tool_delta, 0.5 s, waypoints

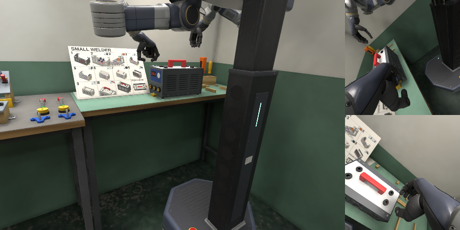R 142 -23 1235, 3 100 -1, -58 3 81, 34, tips 15 22 124, 21 71 125, 4 72 125, -12 72 121, -27 74 109. L -115 73 942, 0 100 0, -84 0 -55, 16, tips 17 -25 106, 17 -69 107, 7 -43 74, -10 -41 66, -21 -39 60. Base. Camera 1104, 2 34 94, 100 -5 0

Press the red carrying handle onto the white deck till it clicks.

done
